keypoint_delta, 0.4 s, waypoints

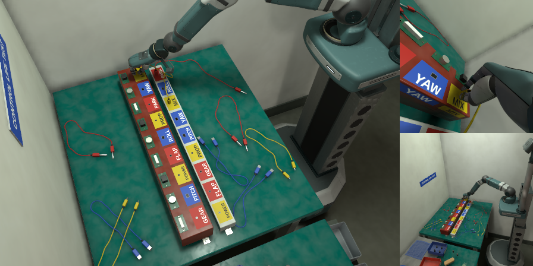R -255 1135 1049, -25 95 20, -96 -22 -15, 0, tips 12 38 124, 16 57 127, 7 45 63. Base. Camera 1226, 0 83 55, 100 0 0

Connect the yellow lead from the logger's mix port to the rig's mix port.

R500507503502500500501501500t506525490i505470486m500500501 B500500500
